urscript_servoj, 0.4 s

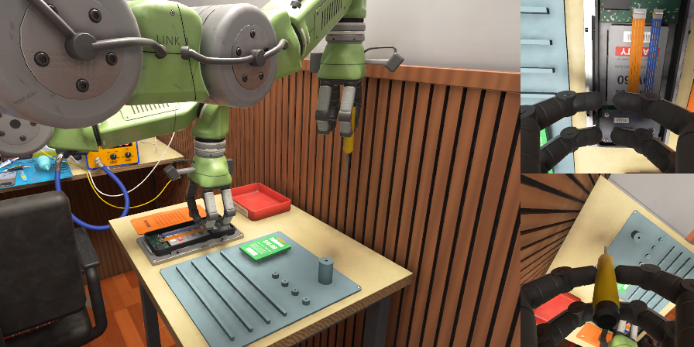R joints -12 35 39 45 105 165 -91, 624 -86 1061, 0 0 -100, -89 -46 0, 11, tips 18 -14 130, 18 13 130, -18 6 129, -18 -6 129. L joints -11 -11 62 46 136 126 49, 488 120 859, -7 1 -100, 14 99 0, 8, tips 19 12 131, 18 -12 131, -18 -12 131, -18 11 130. Torso joints 766. Base. Camera 116 -478 1218, 61 72 -34, 76 -65 0
servoj([-0.2024, 0.6086, 0.6765, 0.7790, 1.8261, 2.8849, -1.5915]) # right
rq_move(233) # right
set_thumb([0.018, -0.014, 0.130]) # right
set_index([0.018, 0.013, 0.130]) # right
set_middle([-0.018, 0.006, 0.129]) # right
set_ring([-0.018, -0.006, 0.129]) # right
servoj([-0.1870, -0.1879, 1.0779, 0.8046, 2.3731, 2.1914, 0.8504]) # left
rq_move(239) # left
set_thumb([0.019, 0.012, 0.131]) # left
set_index([0.018, -0.012, 0.131]) # left
set_middle([-0.018, -0.012, 0.131]) # left
set_ring([-0.018, 0.011, 0.130]) # left
set_torso([0.766])
set_base([0.000, 0.000, 0.0000])

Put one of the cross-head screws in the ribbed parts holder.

servoj([-0.2031, 0.6023, 0.6868, 0.7769, 1.8221, 2.8885, -1.5945]) # right
rq_move(255) # right
set_thumb([0.018, -0.006, 0.126]) # right
set_index([0.018, -0.001, 0.122]) # right
set_middle([-0.018, -0.005, 0.123]) # right
set_ring([-0.018, 0.005, 0.123]) # right
servoj([-0.1826, -0.0518, 0.9852, 0.7324, 2.3995, 2.1467, 0.8730]) # left
rq_move(244) # left
set_thumb([0.018, 0.011, 0.131]) # left
set_index([0.018, -0.011, 0.131]) # left
set_middle([-0.018, -0.011, 0.130]) # left
set_ring([-0.018, 0.011, 0.131]) # left
